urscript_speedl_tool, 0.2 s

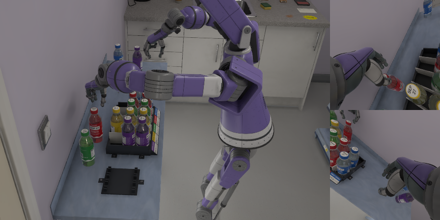R -31 838 1669, 0 100 0, -99 0 -11, 39, tips 15 20 124, 24 74 125, 7 74 125, -10 40 66. L -268 879 1300, -1 100 2, 76 2 -65, 39, tips 15 -20 124, 24 -74 125, 6 -74 125, -10 -40 66. Base. Camera 1082, 1 58 82, 100 -3 0

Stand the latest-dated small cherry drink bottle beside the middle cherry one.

speedl(in_tool([0.000, 0.000, 0.000, 0.00, 0.00, 0.00]), a=5) # right
rq_move(152) # right
set_thumb([0.000, 0.000, 0.000]) # right
set_index([0.000, 0.000, 0.000]) # right
set_middle([0.000, 0.000, 0.000]) # right
set_ring([0.000, 0.000, 0.000]) # right
speedl(in_tool([-0.094, 0.007, 0.009, 0.02, 0.03, 0.07]), a=5) # left
rq_move(151) # left
set_thumb([0.000, 0.000, 0.000]) # left
set_index([0.000, 0.000, 0.000]) # left
set_middle([0.000, 0.000, 0.000]) # left
set_ring([0.000, 0.000, 0.000]) # left
set_base([0.000, 0.000, 0.00])
